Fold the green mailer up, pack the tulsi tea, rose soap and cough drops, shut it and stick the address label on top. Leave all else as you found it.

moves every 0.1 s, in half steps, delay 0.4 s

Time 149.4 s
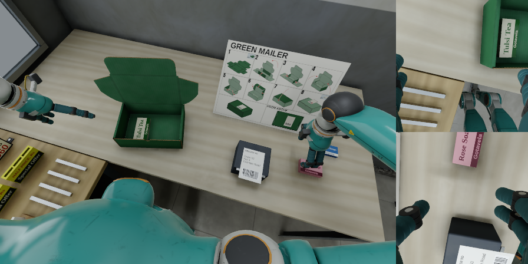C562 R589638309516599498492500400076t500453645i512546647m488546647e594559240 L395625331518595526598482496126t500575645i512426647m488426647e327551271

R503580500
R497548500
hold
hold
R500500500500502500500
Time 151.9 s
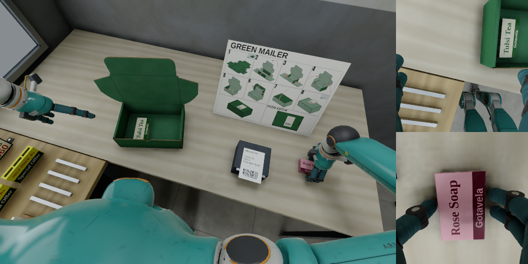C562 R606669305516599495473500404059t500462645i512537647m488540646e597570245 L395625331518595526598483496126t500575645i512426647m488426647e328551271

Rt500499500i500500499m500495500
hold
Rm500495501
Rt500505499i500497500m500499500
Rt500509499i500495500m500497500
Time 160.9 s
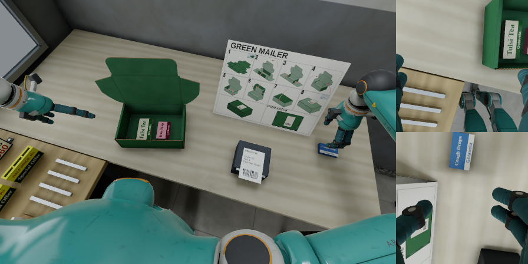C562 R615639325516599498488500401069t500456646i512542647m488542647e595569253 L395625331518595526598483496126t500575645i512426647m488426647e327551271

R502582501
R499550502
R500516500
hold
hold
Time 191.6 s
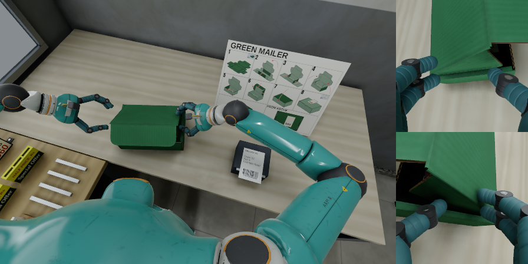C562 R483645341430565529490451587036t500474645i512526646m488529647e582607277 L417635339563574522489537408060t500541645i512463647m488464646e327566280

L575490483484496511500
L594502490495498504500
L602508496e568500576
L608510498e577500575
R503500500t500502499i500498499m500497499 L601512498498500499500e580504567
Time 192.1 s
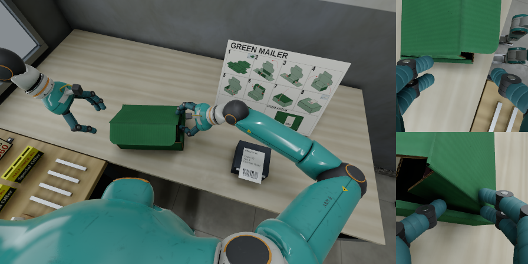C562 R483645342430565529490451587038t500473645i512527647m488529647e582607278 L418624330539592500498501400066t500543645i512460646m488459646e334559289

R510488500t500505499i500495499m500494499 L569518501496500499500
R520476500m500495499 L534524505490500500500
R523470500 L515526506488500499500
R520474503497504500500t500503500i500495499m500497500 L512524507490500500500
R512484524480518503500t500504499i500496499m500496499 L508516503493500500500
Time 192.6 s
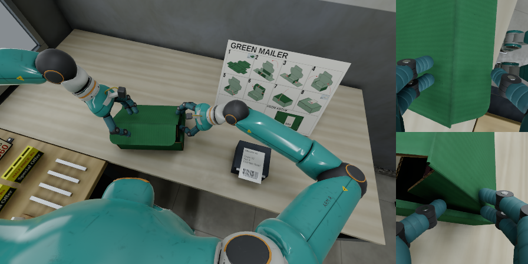C562 R483645342430565529490451587038t500473645i512527647m488529647e582607277 L446626328537593498498498400066t500543645i512460646m488459646e353560309

R502494534470526503500t500502502i500497501m500497501
R497500520482516501500t500502501i500497501m500497501
Rt500502501i500497501m500497501
Rt500504500i500495500m500495500 L500502500
Rm500495500
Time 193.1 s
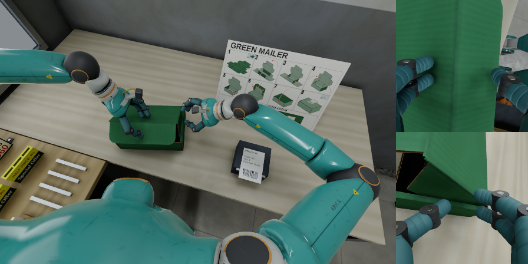C562 R488639344431567529496457590026t500479644i512521646m488523646e584603277 L452632329537592490498490401067t500543645i512460646m488458646e359564315

Rt500505499i500496499m500496499 L500500500m500502501
Rt500501500i500499500m500499500
R500500510492508501500m500499500
R498500523479518502500 L498502499
R496500532472524501500
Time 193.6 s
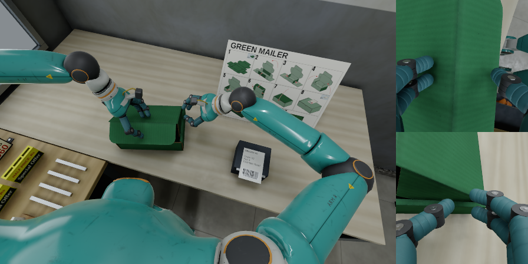C562 R488639346433569528503464593016t500483645i512516647m488518647e583603279 L452632330537592490498490401067t500543645i512460646m488458646e359564315

R495500534470526503500m500499500
R495500541465530504500 Lm500502500
R496500549458536503500
R495502554452540504500
R495502556452542504500 Lm500503499
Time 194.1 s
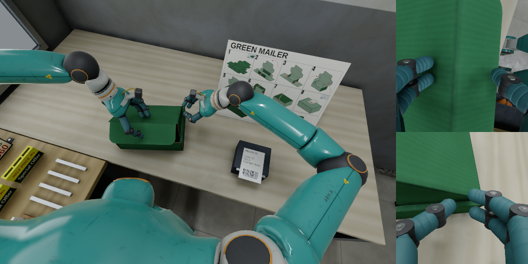C562 R488639350435572526514477596014t500484645i512515647m488516646e580602283 L452632330537592490498490401067t500543645i512460646m488458647e359564315

R495502556452542504500
R495502554453542503500
R491504548453542503500
R486508542452542504500
R470520530452542504500
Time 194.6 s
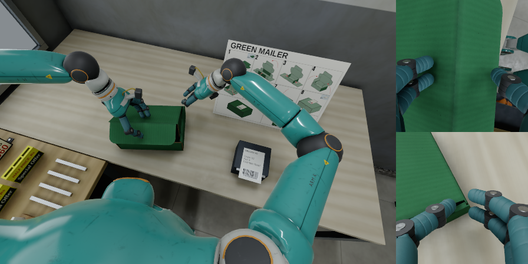C562 R487640364440578517546516587013t500484645i512515647m488515646e569601296 L451632330537592490498490401066t500543645i512460646m488459647e359564315

R452534517453542503500
R439544505453542503500
R431550496453542503500
R431548489458538503500
R441540486466532502500
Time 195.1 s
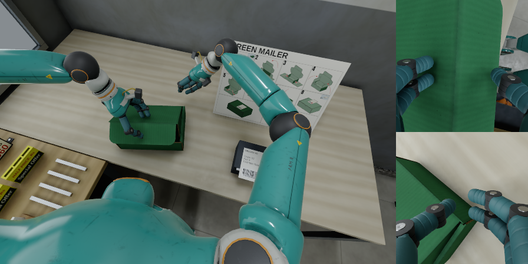C562 R483642375442581503573550547013t500484645i512515647m488515646e552598307 L451632330537592490498490401066t500543645i512460646m488459646e359564315

R459530482479520502500
R474518478
R488508486
R498504493 Lm500503501
R500500500500500500500
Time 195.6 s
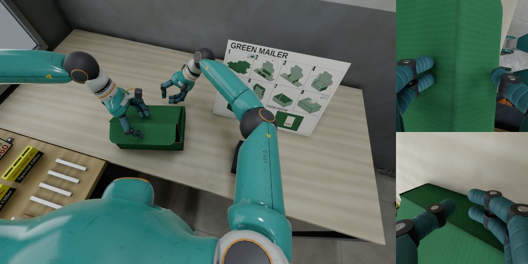C562 R466654374439579492579561496013t500484645i512515647m488515646e536603312 L451632330537592490498490401066t500543645i512460646m488459646e359564315

R500500500
L500502500500500500500
L499506504510500500500
L494510511524500501500m500502500
L494514518530500500500
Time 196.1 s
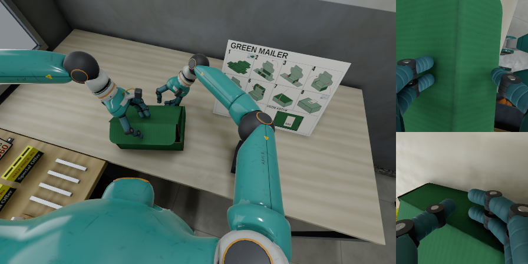C562 R462657370438578491579561491013t500484645i512515647m488515646e536605311 L451632330537592490498490401066t500543645i512460646m488459647e359564315

L496516519528500499500m500500499
L498522523518500499500t500499500m500499499
L499524529508500499500t500498500m500498499
L500526530m500498500
L501526526500500500500
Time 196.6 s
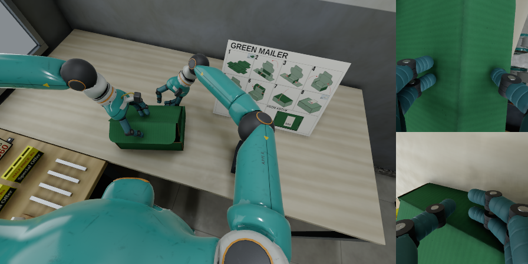C562 R462657370438578491579561491013t500484645i512515647m488515646e536605311 L451634332537593503498504400066t500543645i512460646m488461647e358563313

L501526516507500500500t500497500
L500528503517500500500t500496500
L499528492520500500500t500495501
L499526484518498499500t500494501
Rm500500501 L500522480506498499500t500497500i500501500m500502500e500504500
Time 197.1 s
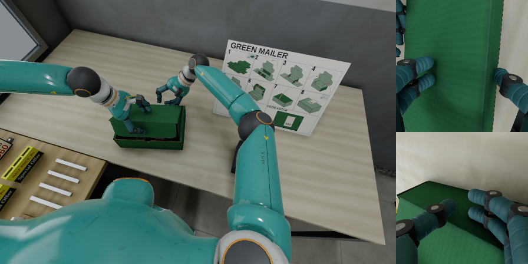C562 R462657370438578491579561491013t500484645i512515647m488515646e536605311 L450640338538592511498512401068t500545645i512460646m488460646e358567314

L500514477487500500500t500495500i500504500m500507500e503498502
L500510483484500501500t500494499i500505500e503498502
L500508490
hold
Rm500500499 Lt500494500i500502500m500513500
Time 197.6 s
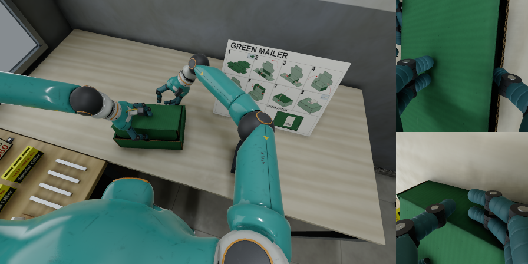C562 R462657371438578491579561491013t500484645i512515647m488515646e536605311 L450646336538590523498525403070t500544646i512460646m488454646e357570314

Lt500493500i500503500m500514500
L499508492486500499500t500494500
L498514483472502501500t500496500i500500499m500512500
L499520482463504503500t500498500i500499500
L500520490462502501500i500495500m500506500
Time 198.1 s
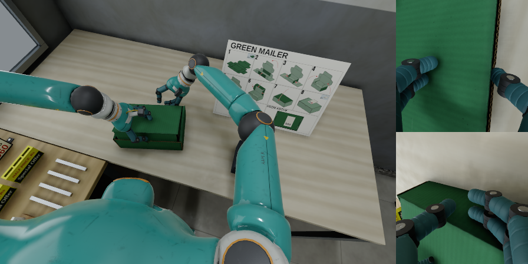C562 R462657370438578491579561491013t500484645i512515647m488515647e536605311 L450647334538591518498520402066t500541645i512465647m488452646e358569315

L501514496473500500500t500504500i500493501m500501500
Li500494500
Lt500504500
L501508496
Lm500500501
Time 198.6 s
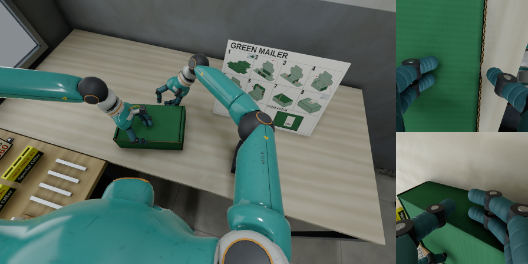C562 R462657370438578491579561491013t500484645i512515647m488515646e536605311 L450650331537593495496496400059t500538646i512464646m488460646e359572316

L500500500500500500500
hold
hold
Lm500499501
hold
L501504498497500500500
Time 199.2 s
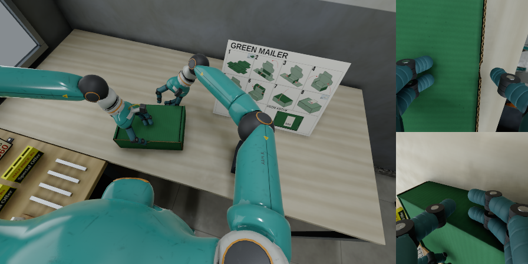C562 R462657370438578491579561491013t500484645i512515647m488515646e536605311 L450650331537593494496495400066t500542646i512459646m488459646e359572316

L502508497496500499500
L502510497493500500500m500498501
hold
Lm500499501
L501512496
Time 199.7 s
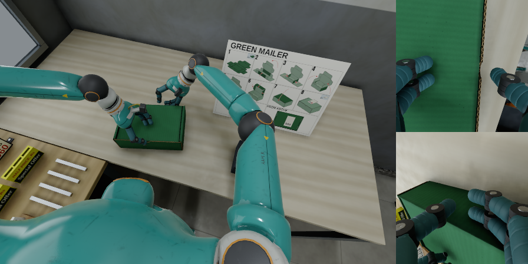C562 R462657370438578491579561491013t500484645i512515647m488515646e536605311 L450649331537593494497495400066t500542646i512459646m488460647e360572316

hold
R506480502t500492500i500508500m500508500 L498502496496502499500
R516438505 L494484495m500498501
R518424506t500493500m500508500 L490476497
R509456502m500504500e514454505 L493482500m500501500
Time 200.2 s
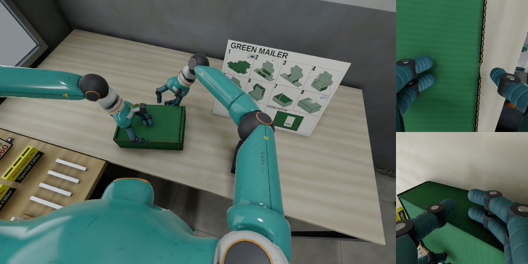C562 R462657370438578491579561491013t500484645i512515647m488515646e536605311 L450649331537593493497494400066t500542646i512459646m488459646e360572316

Rm500501500e508456506 L498496499m500501499
R499500502e505460506
Re502464507
Re501464506
Re498462503
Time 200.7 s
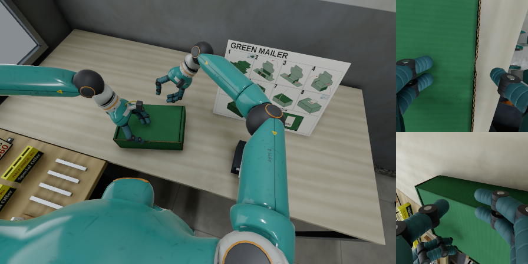C562 R465646371438578492579561491030t500476645i512523647m488523646e540598312 L448646331537592491496492400067t500542646i512459646m488458647e358571315

Re495464504
Re495464504
R504486501e498462503 L494496501500498500500t500493500i500507500m500507500
R515442504e508452499 L483480502500492500500t500488500i500512500m500512500
R508412506504502508500 L469470505500482500500t500488500i500512500m500512500
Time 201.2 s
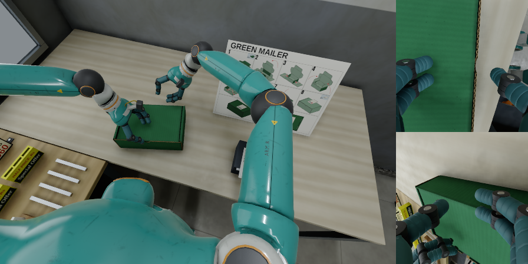C562 R464645371438578491579561491030t500476645i512523647m488523646e540587314 L448646331537592491496492400066t500542646i512459646m488459646e358571315

R480416507512504524500 L458478506500468500500t500488500i500512500m500512500
R451434509520508540500 L451488509500458500500t500497499i500502500m500502500
R436440509523514552500 L447490511501454498500t500490498i500507499m500507499
R440436510524520558500 L448490513501454498500t500497500i500504500m500504500e457480458
R457434511523528557500 L446492512500454500500t500491498i500507499m500507499e463480460
